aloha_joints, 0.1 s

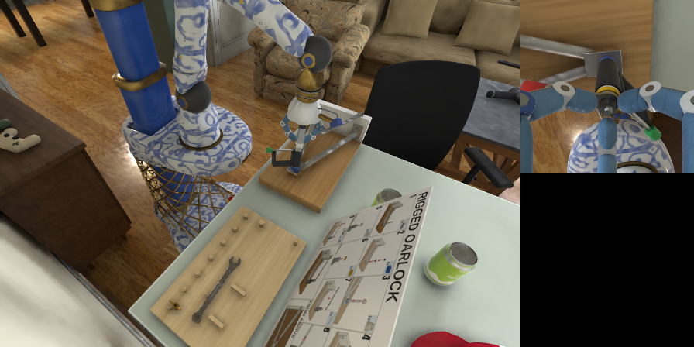R joints 4 6 4 112 0 63 131, 433 2 916, -1 1 -100, -65 -76 0, 22, tips 0 -19 133, 16 9 132, -16 10 133. Torso joints 395. Base. Camera 605 -555 1407, -32 60 -74, 87 49 2
[0.065, 0.104, 0.070, 1.953, -0.002, 1.091, 2.290, 0.15, 0.000, -0.019, 0.133, 0.016, 0.009, 0.132, -0.016, 0.010, 0.133, 0.395, 0.000, 0.000, 0.000]

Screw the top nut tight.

[0.082, 0.100, 0.087, 1.958, -0.002, 1.083, 1.967, 0.15, 0.000, -0.019, 0.133, 0.016, 0.009, 0.132, -0.016, 0.010, 0.133, 0.395, 0.000, 0.000, 0.000]
